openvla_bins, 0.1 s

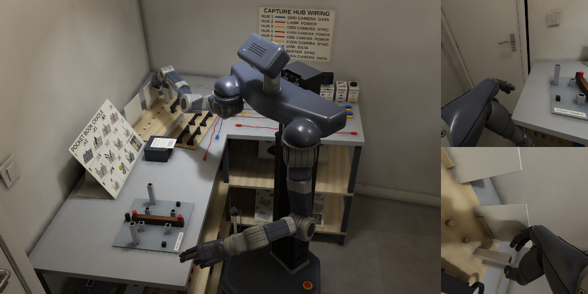R -330 -345 2389, 27 21 94, -94 -17 31, 38, tips 14 20 124, 24 73 125, 6 73 125, -10 40 66, -21 39 60. L -76 368 1429, -41 43 80, 87 -6 48, 96, tips 15 12 123, 23 -106 124, 6 -106 125, -10 -40 66, -21 -39 60. Base. Camera 1260, -5 -80 -60

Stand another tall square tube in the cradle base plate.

130 129 133 128 128 128 101 128 128 128 128 128 128 128 128 128 128 128 128 128 128 128 128 128 128 128 128 128 255 128 128 128 128 128 128 128 128 128 128 128 128 128 128 128 128 128 128
